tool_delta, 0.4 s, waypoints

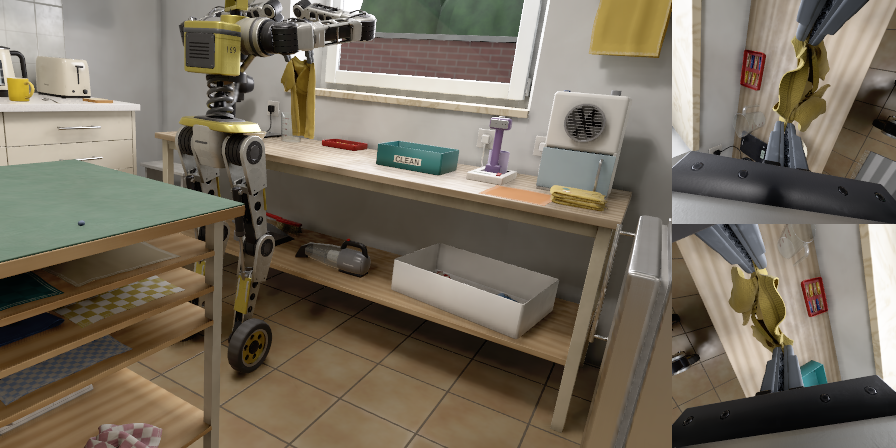R -111 -61 2179, 17 86 49, 52 -50 70, 3. L -209 -61 2240, 31 86 40, -45 50 -74, 3. Base. Camera 1121, 2 28 96, 100 -8 0

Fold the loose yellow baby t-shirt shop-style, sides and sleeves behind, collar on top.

R500501501500500500498 L500499501500500500497 B451500501
